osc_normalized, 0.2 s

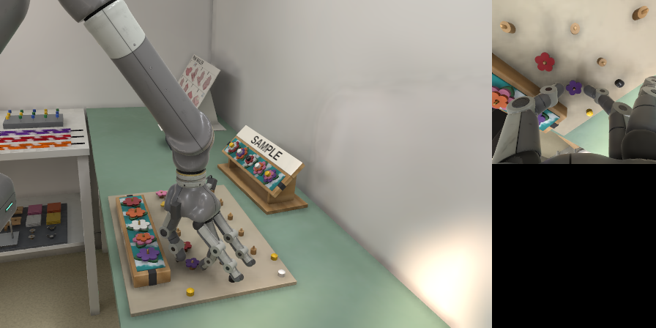R 534 65 41, 3 -2 -100, 83 -55 4, 35, tips 0 -30 176, 30 123 159, 0 28 178, -30 125 157. Base. Camera 512 -727 585, 14 92 -38, 99 -13 7

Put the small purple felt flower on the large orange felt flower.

[0.002, 0.003, -0.023, 0.000, 0.000, 0.000, 0.66, 0.000, 0.009, 0.000, 0.000, 0.000, 0.000, 0.000, -0.006, 0.000, 0.000, 0.000, 0.000, 0.000, 0.000, 0.000]
